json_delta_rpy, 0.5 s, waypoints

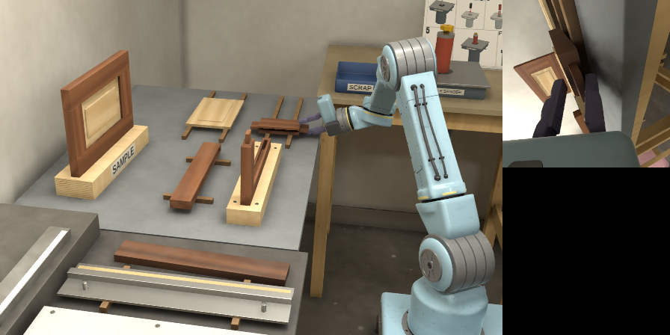R 395 -477 839, 93 -3 -37, -37 0 -93, 24. Base. Camera 300 1090 1503, 14 -88 -44, -99 -16 2

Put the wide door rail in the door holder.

{"arm": {"position": {"x": 5.6, "y": 0.5, "z": 28.1}, "rotation": {"roll": -0.1, "pitch": -0.1, "yaw": 0.1}}, "base": {"forward": 0.0, "left": -0.2, "turn_left": 0.0}}
